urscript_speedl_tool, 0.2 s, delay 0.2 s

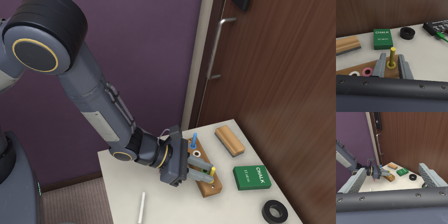R 58 346 32, 37 15 92, 93 -1 -38, 110. L 144 622 368, 90 42 -7, -8 0 -100, 24. Camera 1490, 5 74 67, 100 -7 0

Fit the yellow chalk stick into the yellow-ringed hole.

speedl(in_tool([0.000, 0.000, 0.000, 0.00, 0.00, 0.00]), a=5) # right
rq_move(0) # right
speedl(in_tool([0.014, -0.001, -0.078, 0.01, -0.03, 0.01]), a=5) # left
rq_move(199) # left
